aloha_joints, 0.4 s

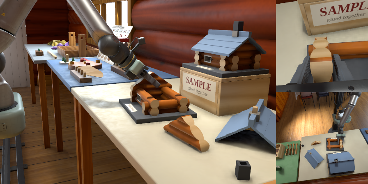R joints -18 30 -42 124 -50 -29 -127, 602 -145 82, 75 -10 -65, -12 -99 1, 44. Torso joints 387. Base. Camera 116 -1075 317, 40 88 -25, 91 -41 1
[-0.321, 0.521, -0.737, 2.160, -0.870, -0.504, -2.223, 0.40, 0.387, 0.000, 0.000, 0.000]

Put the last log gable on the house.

[-0.298, 0.383, -0.698, 2.103, -1.026, -0.321, -2.061, 0.40, 0.387, 0.000, 0.000, 0.000]
